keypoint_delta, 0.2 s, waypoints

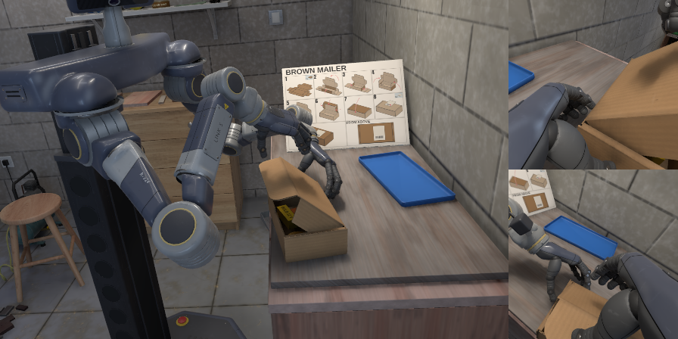R 33 359 906, 1 94 34, 97 -9 21, 73, tips 15 3 124, 21 91 125, 4 91 125, -13 91 122, -27 93 108. L 107 504 963, -35 74 -58, -82 6 57, 77, tips 15 -1 124, 21 -93 125, 4 -93 125, -13 -94 121, -27 -92 108. Base. Camera 1390, -4 41 91, 100 9 0

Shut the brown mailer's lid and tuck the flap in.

R498506500505499500496500498t500500500i500500500m500500500r500500500l500500500 L500500499503499497496500502t500501500i500500500m500501500r500500500l499497499 B500500500
